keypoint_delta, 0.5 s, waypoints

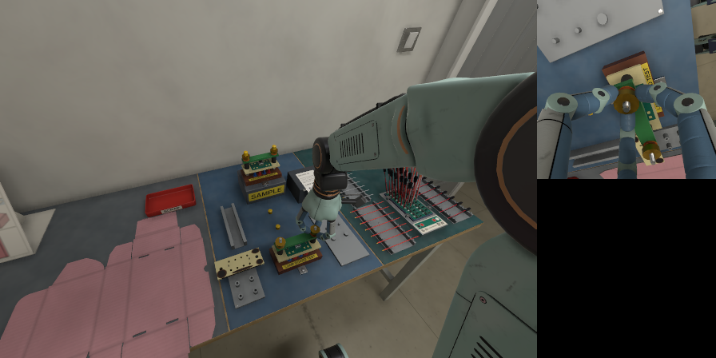R 130 501 355, -1 100 1, -51 0 -86, 22, tips 0 -19 146, 17 9 146, -16 11 146. Base. Camera 611, 0 66 75, 100 0 0

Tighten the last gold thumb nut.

R499500499507500464497500540t500510496i487494494m513489494 B500500500
